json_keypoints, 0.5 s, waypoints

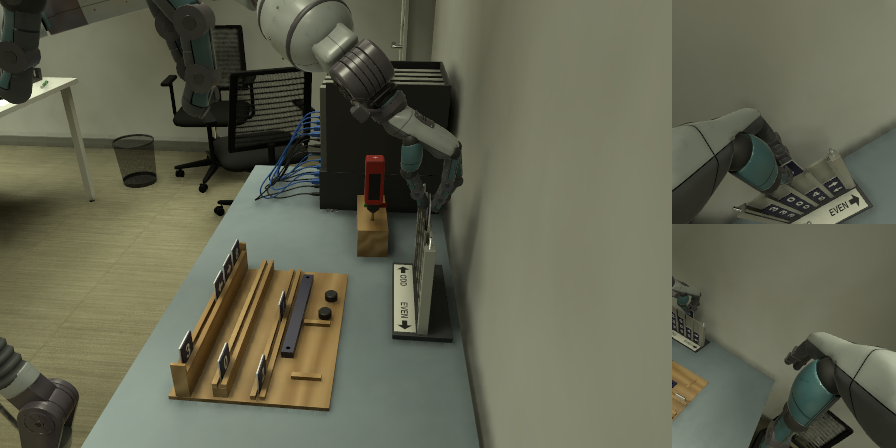R 605 -339 1339, 0 0 -100, 100 0 0, 119, tips 21 -14 152, 30 130 154, 6 130 155. L 903 149 1023, 5 0 -100, -100 2 -5, 0, tips 21 -47 153, 30 -67 155, 6 -68 154. Base. Camera 808 -720 1433, -7 88 -47, 100 8 0
{"right": {"points": [605.2, -338.5, 1459.5, 535.6, -338.8, 1339.5, 674.6, -338.8, 1339.4], "thumb": [21.3, -13.6, 151.9], "index": [29.9, 129.6, 153.6], "middle": [5.8, 130.3, 154.5]}, "left": {"points": [896.6, 148.5, 1143.0, 893.0, 149.0, 1022.7, 913.1, 148.7, 1023.8], "thumb": [21.5, -46.9, 153.0], "index": [30.2, -66.6, 154.9], "middle": [5.8, -68.1, 154.4]}, "base": [0.0, 0.0, 0.000]}

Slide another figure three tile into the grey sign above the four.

{"right": {"points": [605.3, -338.3, 1459.6, 535.7, -338.7, 1339.6, 674.7, -338.7, 1339.5], "thumb": [21.2, -13.5, 151.9], "middle": [5.7, 130.2, 154.5]}, "left": {"points": [896.9, 148.4, 1134.3, 893.0, 148.9, 1014.0, 912.9, 149.5, 1015.0], "thumb": [23.4, -60.8, 148.0], "index": [29.4, -56.7, 151.0], "middle": [6.1, -64.3, 152.5]}, "base": [0.2, 0.0, 0.000]}
